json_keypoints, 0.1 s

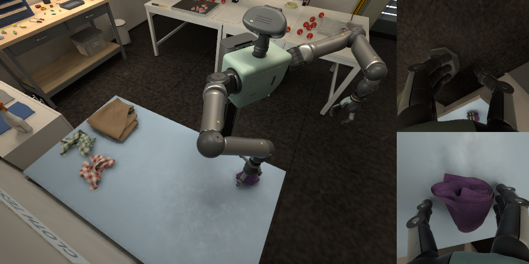R 398 -205 829, 0 -2 -100, -19 98 -2, 126, tips 0 -72 145, 23 70 147, 0 72 147, -23 72 147. L 406 420 994, 0 0 -100, 97 -23 0, 43, tips 0 31 145, 23 -30 146, 0 -30 147, -23 -30 147. Base. Camera 649 -659 1824, -53 29 -80, 48 88 0
{"right": {"points": [398.4, -202.7, 949.2, 412.3, -277.1, 830.8, 384.3, -133.7, 827.6], "thumb": [0.0, -72.2, 145.5], "index": [23.0, 69.9, 146.7], "middle": [0.0, 72.2, 146.8], "ring": [-23.0, 71.9, 146.9]}, "left": {"points": [405.8, 420.4, 1114.1, 437.0, 413.1, 994.1, 375.2, 427.6, 994.0], "thumb": [0.0, 31.4, 145.0], "index": [23.0, -29.6, 146.3], "middle": [0.0, -29.8, 146.8], "ring": [-23.0, -29.7, 146.5]}, "base": [0.0, 0.0, 0.000]}

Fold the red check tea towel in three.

{"right": {"points": [397.8, -199.2, 949.6, 411.7, -273.5, 831.2, 383.7, -130.2, 828.1], "thumb": [0.0, -75.5, 145.2], "index": [23.0, 74.3, 146.7], "middle": [0.0, 73.9, 147.0], "ring": [-23.0, 73.6, 147.0]}, "left": {"points": [405.9, 420.4, 1114.0, 437.4, 413.1, 994.1, 375.0, 427.7, 993.9], "thumb": [0.0, 31.5, 144.9], "index": [23.0, -29.8, 146.3], "middle": [0.0, -29.6, 146.1], "ring": [-23.0, -29.4, 146.0]}, "base": [-0.1, -0.1, 0.000]}
